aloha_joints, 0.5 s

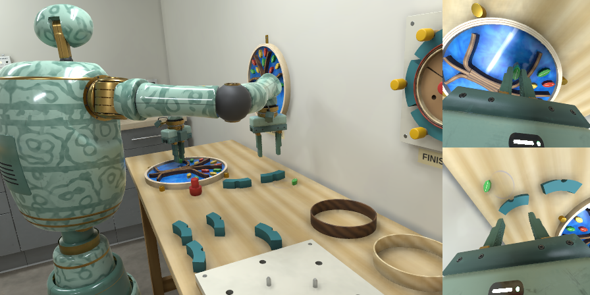R joints 85 70 -78 93 -129 110 117, 476 -440 95, 0 1 -100, -77 64 0, 51. L joints 89 0 -95 89 114 -103 28, 403 -76 43, 0 1 -100, 100 -7 0, 15. Torso joints 327. Base. Camera -439 -1045 416, 72 64 -26, 65 -76 -8
[1.558, -0.008, -1.656, 1.553, 1.991, -1.799, 0.493, 0.13, 1.485, 1.218, -1.366, 1.621, -2.259, 1.920, 2.043, 0.46, 0.327, 0.000, 0.000, 0.000]

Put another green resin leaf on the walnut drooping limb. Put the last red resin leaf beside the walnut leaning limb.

[1.559, -0.008, -1.656, 1.553, 1.992, -1.799, 0.493, 0.00, 1.357, 1.257, -1.291, 1.382, -2.235, 1.822, 2.466, 0.46, 0.327, 0.000, 0.000, 0.000]
